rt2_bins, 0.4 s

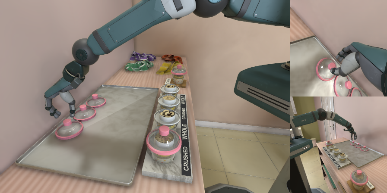R 297 739 80, 0 0 -100, 32 95 0, 37, tips 15 21 124, 21 73 125, 4 73 125. Base. Camera -215 596 375, 85 -25 -46, -30 -95 -2

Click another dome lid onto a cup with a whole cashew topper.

0 128 128 113 128 128 128 157 128 128 128 128 128 128 128 128 128 128 128 128
